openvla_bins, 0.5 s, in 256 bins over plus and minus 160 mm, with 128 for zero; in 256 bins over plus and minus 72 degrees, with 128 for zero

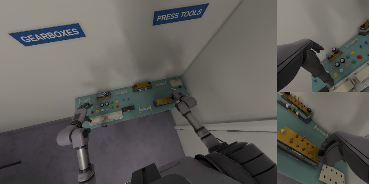R 324 56 883, -1 38 93, -23 -90 36, 20, tips 15 29 124, 22 64 125, 5 64 125, -12 43 56, -28 40 50. L -354 154 693, 1 14 99, 10 98 -14, 96, tips 15 12 123, 26 -105 124, 5 -106 125, -16 -106 122, -40 -102 103. Base. Camera 933, 0 -36 -93

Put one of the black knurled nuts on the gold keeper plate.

128 129 130 129 133 139 17 126 114 132 129 135 130 128 135 131 128 128 128 128 128 128 128 128 128 128 128 128 255 128 128 128 128 128 128 128 128 128 128 128 128 128 128 128 128 128 128
